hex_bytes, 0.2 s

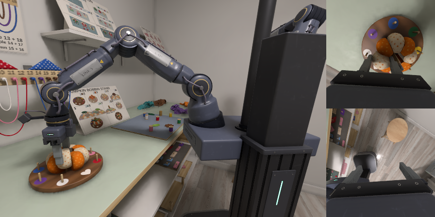R 673 6 1063, 0 100 0, 99 0 11, 110. L -341 291 466, -1 100 1, -21 -1 98, 48. Base. Camera 378, 1 23 97, 100 -3 0

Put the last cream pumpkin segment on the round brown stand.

8008008008008008000007F87F586D800800800A5B800800800
